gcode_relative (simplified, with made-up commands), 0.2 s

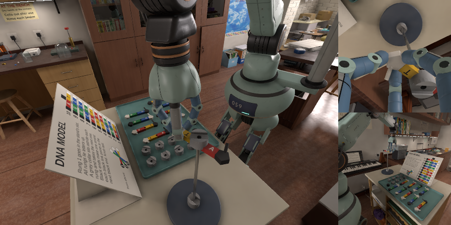R 576 100 281, -3 6 -100, -29 96 6, 19, tips 0 -17 146, 16 9 146, -14 9 146. Base. Camera 754 290 520, -51 -62 -60, -75 66 -5

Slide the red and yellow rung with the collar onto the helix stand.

G91 G1 X1.1 Y0.0 Z-3.9 A0.0 B0.1 C1.4 S3.8
M100 (thumb) 0.0 -0.9 0.0
